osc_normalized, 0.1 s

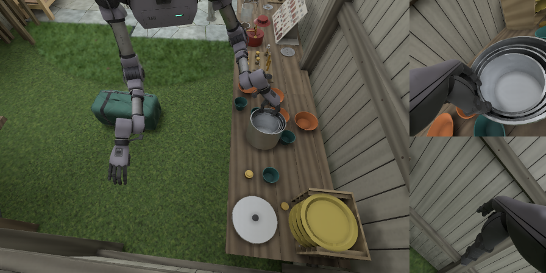R 630 -300 972, 38 -19 -90, 92 -5 40, 96, tips 15 -12 123, 26 105 124, 5 106 125, -16 106 122, -40 102 103. L 388 486 958, 8 -2 -100, -55 -83 -3, 41, tips 22 -14 125, 23 -72 126, 5 -69 125, -11 -40 66, -27 -37 60. Base. Camera 1019 33 1867, -50 7 -86, 16 99 -2

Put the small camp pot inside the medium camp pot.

[0.049, 0.041, -0.011, 0.023, 0.017, 0.000, -1.00, 0.000, 0.000, 0.000, 0.000, 0.000, 0.000, 0.000, 0.000, 0.000, 0.000, 0.000, 0.000, 0.000, 0.000, 0.000, 0.073, -0.050, 0.109, -0.029, -0.021, -0.031, 0.36, -0.001, -0.007, 0.000, 0.000, 0.021, 0.000, 0.000, 0.012, -0.003, 0.000, 0.000, 0.000, 0.000, 0.000, 0.000, 0.001, 0.002, 0.002]
